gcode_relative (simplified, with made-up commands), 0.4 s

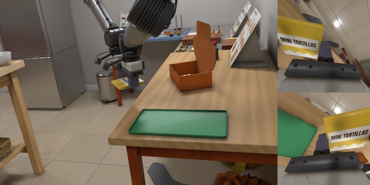R -188 85 115, -1 6 -100, -11 99 6, 0. L -203 213 116, 0 -7 -100, -10 99 -7, 0. Base. Camera -450 -931 469, 25 90 -35, 94 -31 -12

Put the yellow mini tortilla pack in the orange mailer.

M100 (base) 5.6 7.9 -0.7
